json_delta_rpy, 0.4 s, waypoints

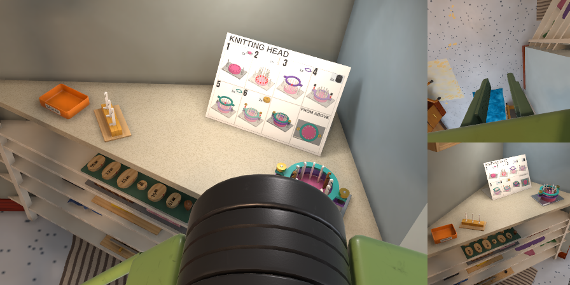R 899 -148 270, 0 0 -100, -6 100 0, 34. Camera 431 -224 1004, 8 71 -70, 100 -6 5

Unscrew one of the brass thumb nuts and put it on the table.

{"arm": {"position": {"x": 12.0, "y": 151.1, "z": 0.0}, "rotation": {"roll": -0.1, "pitch": 0.0, "yaw": 9.5}}}
